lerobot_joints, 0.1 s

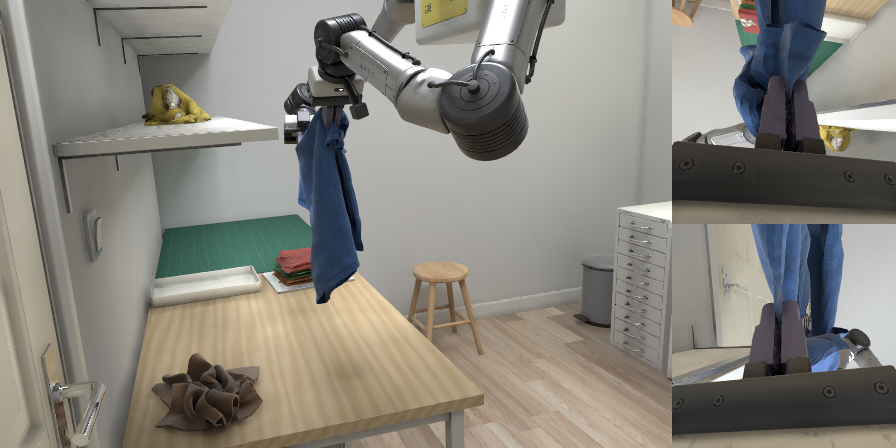R joints 4 68 -39 120 91 -39 -62, 338 -256 459, 15 71 -69, -99 15 -7, 3. L joints 28 28 -53 130 56 -80 -17, 330 6 545, 0 -63 -78, 100 0 1, 4. Torso joints 764. Base. Camera 592 1068 576, -23 -95 -22, -97 25 -6
{"right_j1.pos": 3.9, "right_j2.pos": 68.4, "right_j3.pos": -39.5, "right_j4.pos": 120.4, "right_j5.pos": 90.9, "right_j6.pos": -39.4, "right_j7.pos": -61.8, "right_grip.pos": 3, "left_j1.pos": 27.7, "left_j2.pos": 28.5, "left_j3.pos": -52.7, "left_j4.pos": 130.4, "left_j5.pos": 56.3, "left_j6.pos": -80.3, "left_j7.pos": -16.8, "left_grip.pos": 4, "t1.pos": 763.6, "forward.pos": 0.0, "left.pos": 0.0, "turn_left.pos": 0.0}

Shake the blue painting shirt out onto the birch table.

{"right_j1.pos": 7.8, "right_j2.pos": 71.6, "right_j3.pos": -39.4, "right_j4.pos": 123.0, "right_j5.pos": 89.0, "right_j6.pos": -46.6, "right_j7.pos": -57.3, "right_grip.pos": 0, "left_j1.pos": 28.0, "left_j2.pos": 28.4, "left_j3.pos": -53.3, "left_j4.pos": 129.7, "left_j5.pos": 55.9, "left_j6.pos": -81.2, "left_j7.pos": -16.7, "left_grip.pos": 1, "t1.pos": 763.7, "forward.pos": 0.0, "left.pos": 0.0, "turn_left.pos": 0.0}
